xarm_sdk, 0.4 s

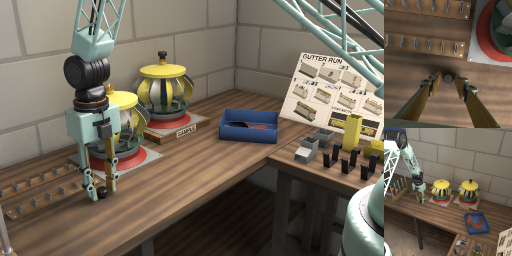R 778 136 814, 0 0 -100, -1 -100 0, 49. Base. Camera -42 624 1371, 64 -67 -38, -73 -69 -1
arm.set_servo_cartesian([778.0, 136.2, 814.0, 180.0, 0.1, -0.8])
arm.set_gripper_position(237)
base.move(0.0, 0.0, 0.0)

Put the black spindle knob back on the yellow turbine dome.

arm.set_servo_cartesian([777.9, 136.1, 810.3, 180.0, 0.1, -0.8])
arm.set_gripper_position(112)
